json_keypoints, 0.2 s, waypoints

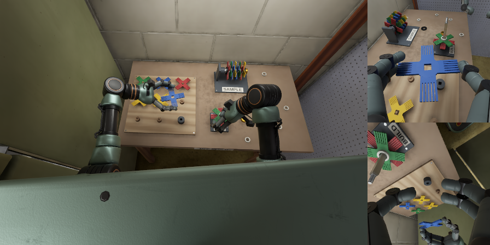R 395 -158 187, 13 37 -92, -82 57 11, 36, tips 0 -27 129, 12 26 131, -12 25 130. L 516 25 196, 12 -88 -46, -99 -9 -9, 90, tips 0 56 146, 12 -45 147, -12 -58 147. Base. Head -4 66. Camera 112 6 809, 41 -3 -91, -7 -100 1
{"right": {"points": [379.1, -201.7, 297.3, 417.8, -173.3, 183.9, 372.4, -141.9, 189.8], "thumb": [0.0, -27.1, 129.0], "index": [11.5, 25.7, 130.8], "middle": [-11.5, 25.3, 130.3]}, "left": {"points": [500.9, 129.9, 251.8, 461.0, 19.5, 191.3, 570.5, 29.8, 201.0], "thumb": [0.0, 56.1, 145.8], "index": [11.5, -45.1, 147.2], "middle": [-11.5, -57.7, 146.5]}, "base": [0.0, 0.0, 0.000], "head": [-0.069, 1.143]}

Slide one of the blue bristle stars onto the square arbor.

{"right": {"points": [379.8, -205.7, 295.7, 418.5, -176.9, 182.3, 372.9, -145.4, 188.5], "thumb": [0.0, -27.0, 129.6], "index": [11.5, 25.1, 131.1], "middle": [-11.5, 25.4, 130.2]}, "left": {"points": [501.7, 125.5, 252.3, 469.2, 16.1, 191.8, 563.9, 25.0, 200.2], "thumb": [0.0, 48.2, 146.6], "index": [11.5, -45.3, 147.2], "middle": [-11.5, -44.9, 147.5]}, "base": [3.4, -34.6, -0.075], "head": [-0.067, 1.143]}
